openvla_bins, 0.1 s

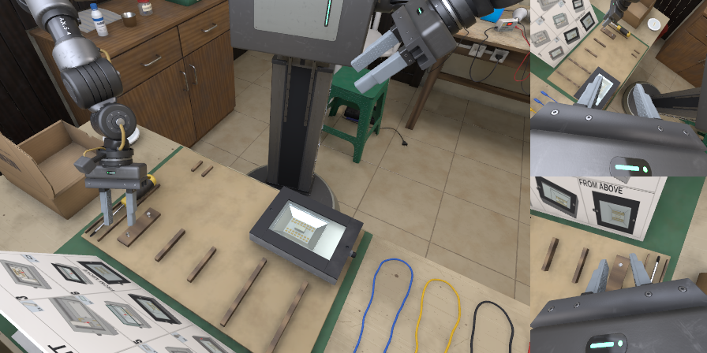R -311 92 683, -3 98 21, -100 -3 -1, 38. L 154 -164 502, -69 44 58, 10 -73 68, 56. Base. Camera 651, 3 -68 -74

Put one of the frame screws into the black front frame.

128 130 130 128 128 128 88 128 128 128 128 128 128 129 128 128 128
